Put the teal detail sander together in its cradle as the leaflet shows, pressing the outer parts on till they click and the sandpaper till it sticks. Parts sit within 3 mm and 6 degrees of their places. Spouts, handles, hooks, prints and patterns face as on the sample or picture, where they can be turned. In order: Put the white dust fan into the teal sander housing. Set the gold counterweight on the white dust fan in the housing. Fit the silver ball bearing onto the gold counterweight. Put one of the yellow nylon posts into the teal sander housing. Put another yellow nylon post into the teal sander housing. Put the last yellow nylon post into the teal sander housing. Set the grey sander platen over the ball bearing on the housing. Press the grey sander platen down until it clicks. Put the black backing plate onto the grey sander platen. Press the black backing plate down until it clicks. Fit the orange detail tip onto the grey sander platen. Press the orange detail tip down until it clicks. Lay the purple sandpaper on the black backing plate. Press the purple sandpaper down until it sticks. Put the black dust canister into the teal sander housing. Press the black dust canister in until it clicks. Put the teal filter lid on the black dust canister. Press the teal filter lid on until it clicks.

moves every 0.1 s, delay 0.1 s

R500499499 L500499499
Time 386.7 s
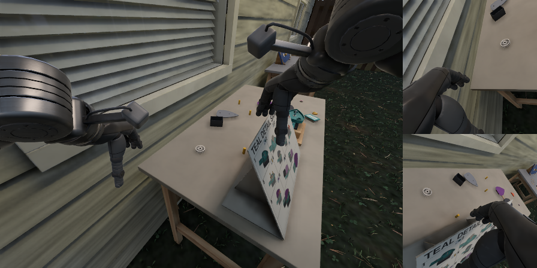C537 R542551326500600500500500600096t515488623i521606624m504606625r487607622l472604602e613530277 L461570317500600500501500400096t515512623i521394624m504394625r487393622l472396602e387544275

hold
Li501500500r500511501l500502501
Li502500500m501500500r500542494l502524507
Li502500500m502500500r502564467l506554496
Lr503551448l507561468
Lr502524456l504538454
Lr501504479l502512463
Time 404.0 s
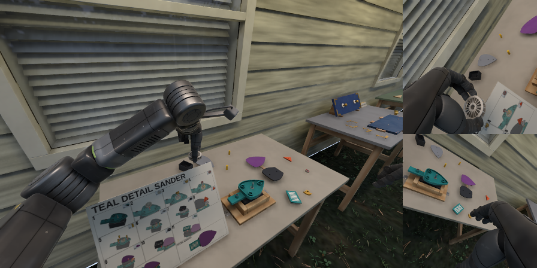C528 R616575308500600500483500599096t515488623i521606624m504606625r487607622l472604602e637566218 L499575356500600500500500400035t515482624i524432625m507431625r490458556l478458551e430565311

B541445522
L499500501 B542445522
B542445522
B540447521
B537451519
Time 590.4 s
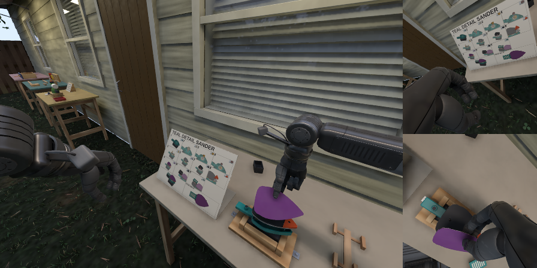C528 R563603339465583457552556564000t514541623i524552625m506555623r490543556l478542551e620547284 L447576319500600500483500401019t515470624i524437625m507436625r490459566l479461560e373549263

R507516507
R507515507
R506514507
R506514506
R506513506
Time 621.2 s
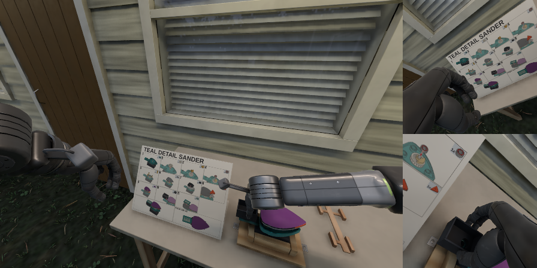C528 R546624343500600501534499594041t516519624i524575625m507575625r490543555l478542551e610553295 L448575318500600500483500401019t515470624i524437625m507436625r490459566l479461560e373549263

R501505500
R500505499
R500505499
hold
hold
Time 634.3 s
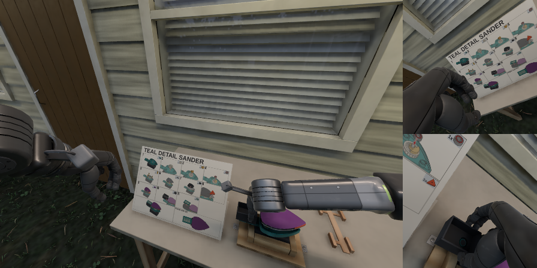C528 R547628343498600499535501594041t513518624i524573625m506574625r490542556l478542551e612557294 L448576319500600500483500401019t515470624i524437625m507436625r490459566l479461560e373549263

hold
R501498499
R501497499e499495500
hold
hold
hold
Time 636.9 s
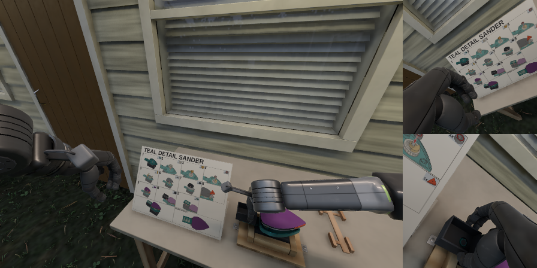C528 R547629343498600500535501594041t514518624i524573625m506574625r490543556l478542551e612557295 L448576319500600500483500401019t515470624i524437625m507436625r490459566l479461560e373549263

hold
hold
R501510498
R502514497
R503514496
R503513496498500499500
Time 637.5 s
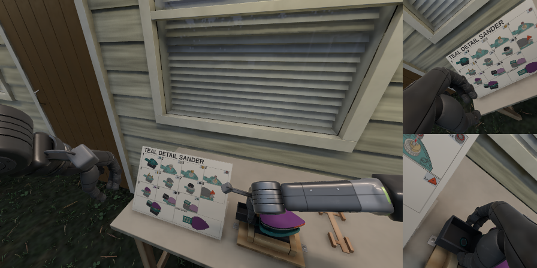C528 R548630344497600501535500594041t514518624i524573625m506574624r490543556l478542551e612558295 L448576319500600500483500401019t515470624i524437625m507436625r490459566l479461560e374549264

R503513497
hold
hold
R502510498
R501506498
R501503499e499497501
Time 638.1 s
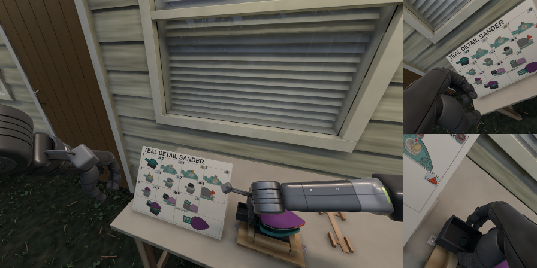C528 R548629344498600500535500594041t514518624i524573625m506574624r490543556l478542551e612558295 L448576319500600500483500401019t515470624i524437625m507436625r490459566l479461560e374549264

R500500500
hold
hold
R500501499
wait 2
R500500499
R500499499
R500498499
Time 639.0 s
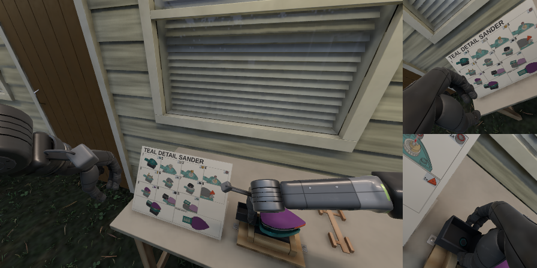C528 R547629343498600499535501594041t514518624i524573625m506574625r490543556l478542551e611556295 L448576319500600500483500401019t515470624i524437625m507436625r490459566l479461560e373549263

R500497500
hold
hold
hold
R501502499
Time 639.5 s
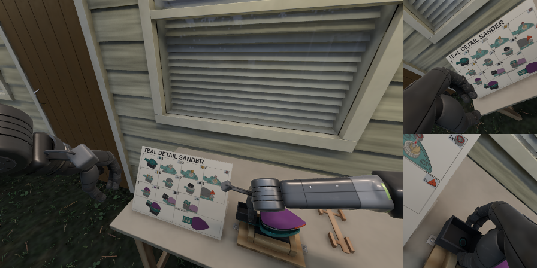C528 R547628343498600499535501594041t514518624i524573625m506574625r490543556l478542551e611556294 L448576319500600500483500401019t515470624i524437625m507436625r490459566l479461560e373549263

R501505498
R502509497
R502512497
R503516496
R504519495
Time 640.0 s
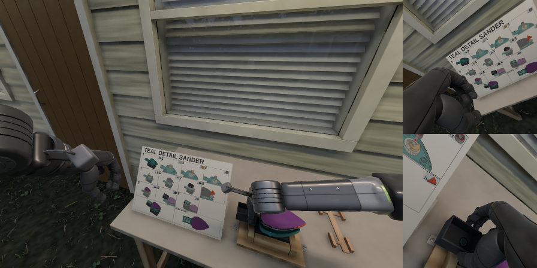C528 R548629343498600500535500594041t514518624i524573625m506574624r490543556l478542551e612557295 L448576319500600500483500401019t515470624i524437625m507436625r490459566l479461560e374549264

R504519495
hold
R504518496
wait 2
R503515496
R502512497
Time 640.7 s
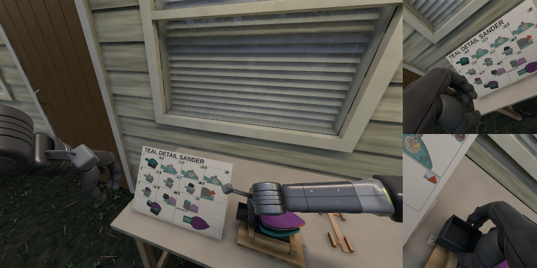C528 R548630344497600501535500594041t514518624i524574625m506574624r490543556l478542551e613558295 L448576319500600500483500401019t515470624i524437625m507436625r490459566l479461560e374549264

R502509498
R501506499
R500503499
R500500500e497495502
R500500500e498497501
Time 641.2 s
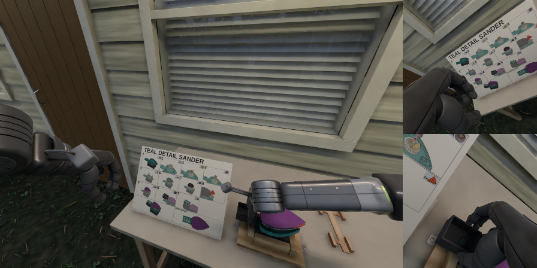C528 R548629343498600499535501594041t514518624i524574625m506574625r490543556l478542551e612557295 L448576319500600500483500401019t515470624i524437625m507436625r490459566l479461560e373549263

Re498499501
hold
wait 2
R500499499
R500498499
hold
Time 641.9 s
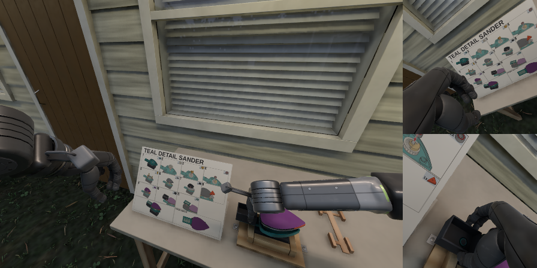C528 R548630343498600499535501594041t514518624i524574625m506574625r490543556l478542551e611557295 L447576319500600500483500401019t515470624i524437625m507436625r490459566l479461560e373549263

R500497499
hold
R500497500
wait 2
R500498499t503528493i498486497m500486496
R500499498t501510499i499495499m500495499
Rt500499500i500501500m500501500
R500500498t500499500
Rt500499500i500502500m500502500
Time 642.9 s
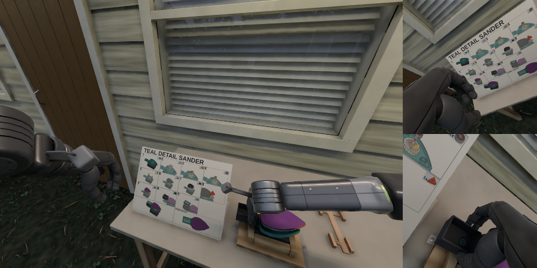C528 R548630343498600499535501594044t514516624i524575625m506576625r490543556l478542551e611557294 L448576319500600500483500401019t515470624i524437625m507436625r490459566l479461560e373549263

Rt500498500i500502500m500502500
R500499499t500494500i500505500m500505500r500499501l500499501
Rt501491500i500510500m500511500r500499502l500499504
Rt501493500i500508500m500508500r500498506l500499503
Rt501497500i500504500m500504500r500499504l501499506
Rr500497504l501499504
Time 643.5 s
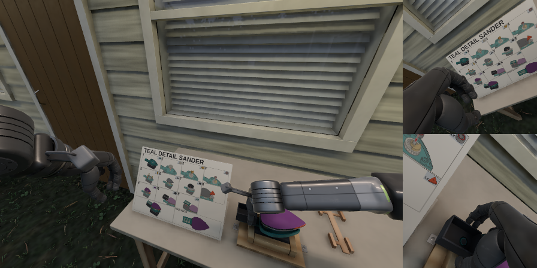C528 R548630343498600499535501594062t515508624i524585625m506586625r490542558l478540554e611557295 L448576319500600500483500401019t515470624i524437625m507436625r490459566l479461560e373549263

R501495499r500498503l501499504
R501487499r500499503
R500480499r500500502
R500478499r500500502
R500483499r500501502
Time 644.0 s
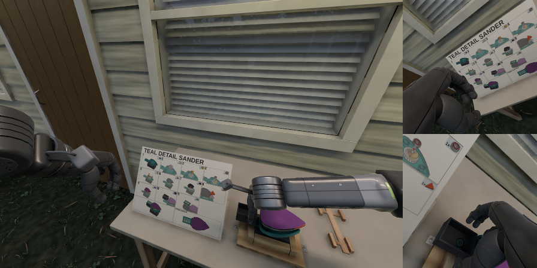C528 R548625343498600499535501594063t515508624i524585625m506586625r490539564l479539559e612555294 L448576319500600500483500401019t515470624i524437625m507436625r490459566l479461560e373549263

R501491500
hold
hold
hold
R509492499500497500500t500503500i500498500m500499500
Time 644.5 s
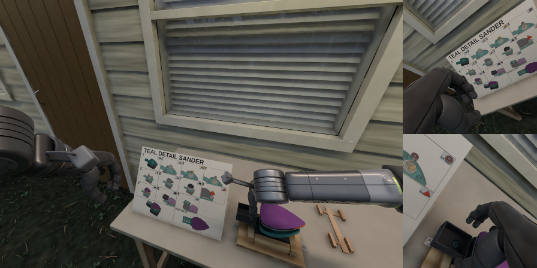C528 R548621343498600499535501594063t515508624i524585625m506586625r490540566l479539559e612553293 L448576319500600500483500401019t515470624i524437625m507436625r490459566l479461560e373549263

R519484499500494500500t500508500i499496500m500497500r500500498l500500499
R531476498501490500500t500503500i500499500m500499500r499500500l500500501e530491467
R539474494501487500500t500499500r500500501e535493457
R545476487501485500500l500500501
R547480481501485500500
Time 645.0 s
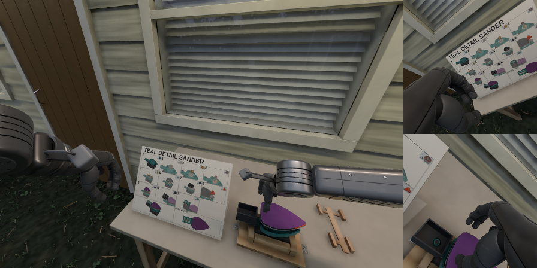C528 R559613342499600500523501597057t515512624i524583625m506584625r490540566l479539560e623550281 L448576319500600500483500401019t515470624i524437625m507436625r490459566l479461560e373549263

R548488476500485499500
R547494473500485499500
R544501470501485500500
R542507468501485500500
R539513466500485499500
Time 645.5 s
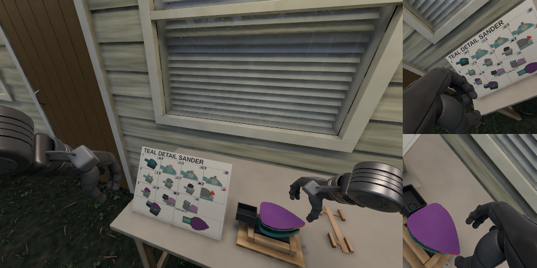C528 R582608330499600501496499600059t515510624i524584625m506585625r490540566l478539560e639559248 L447576319500600500483500401019t515470624i524437625m507436625r490459566l479461560e373549263

R536519465500485499500e500528438
R530526465501485500500
R525532466501485500500
R519538467500485499500
R514541470500485499500
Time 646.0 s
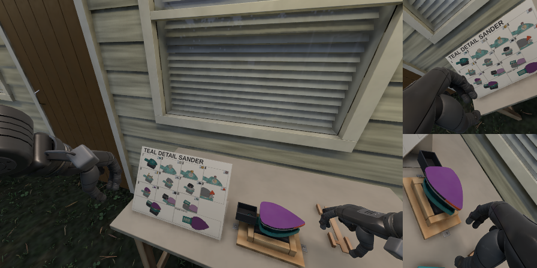C528 R600619312498600502470498595060t515510624i524584625m506585625r490540566l478539560e639572217 L447576319500600500483500401019t515470624i524437625m507436625r490459566l479461560e373549264

R507544473500485499500e492507476
R502543478501486500500e494506484
R500537484501489500500
R500529490500493500500
R499516496
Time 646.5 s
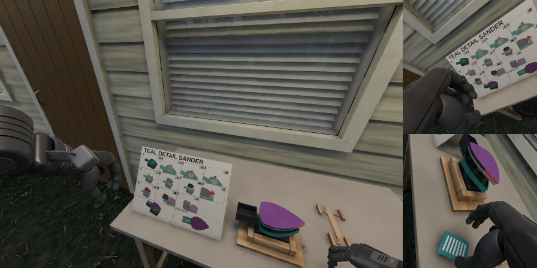C528 R603641299498600503448497585060t515510624i524584625m506585625r490540566l478539560e635575205 L447576319500600500483500401019t515470624i524437625m507436625r490459566l479461560e373549264

hold
R499500501
hold
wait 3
R499500502
R499500502500499500500
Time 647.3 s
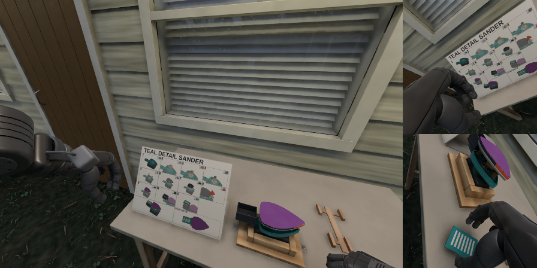C528 R603645298498600503446497584060t515510624i524584625m506585625r490540566l478539560e636575206 L447576319500600500483500401019t515470624i524437625m507436625r490459566l479461560e373549264

hold
R499499501
hold
hold
R502506503e504490509
R505513505500499500500e506487515
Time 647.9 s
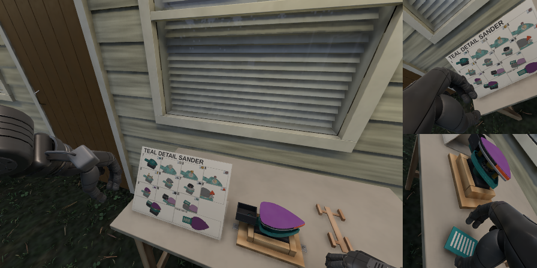C528 R603645298498600503445497583060t515510624i524584625m506585625r490540566l478539560e636574207 L447576319500600500483500401019t515470624i524437625m507436625r490459566l479461560e373549264

R504517504e506488517
R502515503e504492513
R500508501e503493509
R499502501e501497504
hold
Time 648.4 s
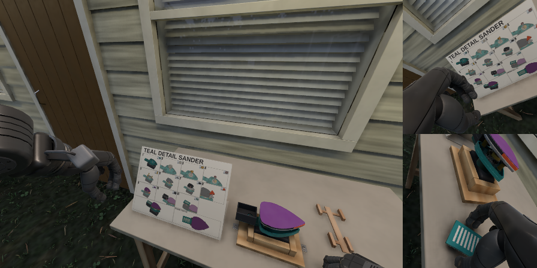C528 R604652299498600503444497583060t515510624i524584625m506585625r490540566l478539560e638569213 L447576319500600500483500401019t515470624i524437625m507436625r490459566l479461560e373549264

hold
hold
Rt500505500i500495500m500495500
hold
Rt500505500i500495500m501495500
Rt500504500i500495500m501495500
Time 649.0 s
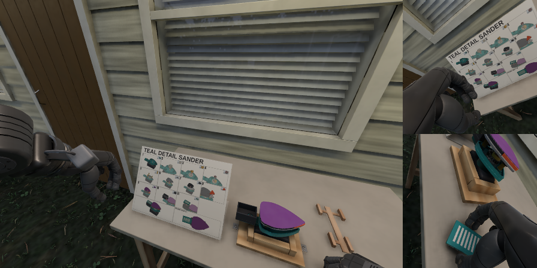C528 R604651299498600503444497583051t515514624i524580625m506580625r490540566l478539560e638569213 L447576319500600500483500401019t515470624i524437625m507436625r490459566l479461560e373549264

Rt500504500i500495500m500495500
Rt500504500i500495500m500495500
Rt500499500i499500500m500495500
Rt500504500i500499500m500498500
Rt501512498i499495499m500496498r500500498l500500498
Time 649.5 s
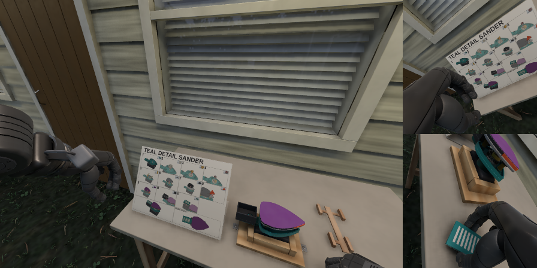C528 R604651299498600503444497583045t515515625i524575625m507575626r490540566l478539560e638569213 L447576319500600500483500401019t515470624i524437625m507436625r490459566l479461560e373549264

Rt501521496i499491498m500493497r500500497l501500497
Rt501521496i499490498m499491497
Ri499489498m499490498r500500497l501501497
Rr500500497
Rt502520496r500500497l500500498
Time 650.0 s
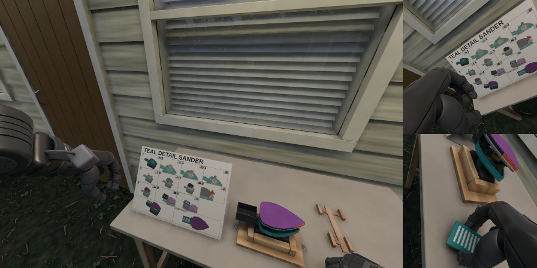C528 R604651299498600503444497583042t515518624i523574625m506575625r490540562l479540556e638569213 L447576319500600500483500401019t515470624i524437625m507436625r490459566l479461560e373549264

Rr500500497l500500498
R499498500
R499490501r500501497l500501498
R499480501500502500500
R497469502500506500500
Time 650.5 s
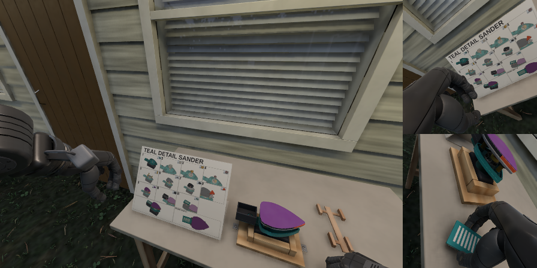C528 R604649299498600503444497583042t515518624i523574625m506574625r491540558l479540553e638569212 L447576319500600500483500401019t515470624i524437625m507436625r490459566l479461560e373549264

R494459504500509500500r499501498l500501498e496501485
R489453508500512500500e497502490
R485451512500514500500e500502499
R479453516499514500500r500502499e504501513
R473457521499514500500e507501528
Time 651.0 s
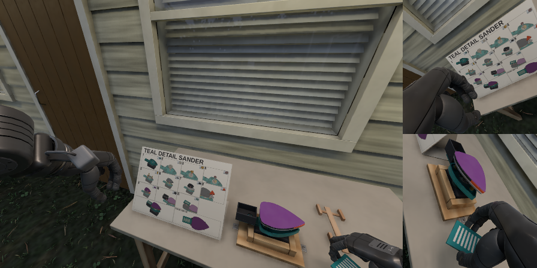C528 R598625304499600503463497593042t515518624i523574625m506574625r490542556l478542551e637569209 L447576319500600500483500401019t515470624i524437625m507436625r490459566l479461560e373549264

R468462525500515500500e510495541
R465466528500515500500
R461473529500514501500
R459477531500514501500
R458484531500515500500
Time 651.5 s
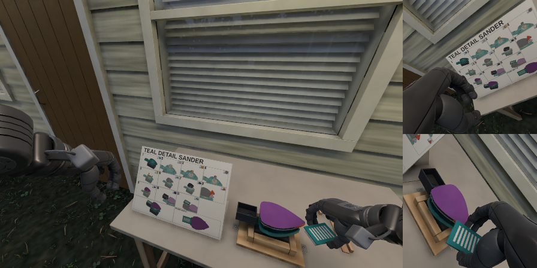C528 R582610316500600503485497599042t515518624i523574625m506574625r490543556l478542551e641565230 L447576319500600500483500401019t515470624i524437625m507436625r490459566l479461560e373549264

R457488532500515500500e483478579
R456494533500514500500e475479578
R456498533500514500500e468480574
R456505532500515500500e461487571
R457510531501515500500t500521495e457494562
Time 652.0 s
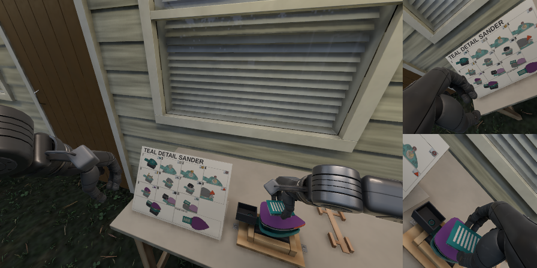C528 R561606332501600503511497599042t515518624i523574625m506574625r490543556l478542551e632555269 L447576319500600500483500401019t515470624i524437625m507436625r490459566l479461560e373549263

R461520528501514501500e456502554
R468528523501513500500e459509544
R480529514501510500500e472511528
R490526506500506500500t502520496m500490497
R498515501500503500500
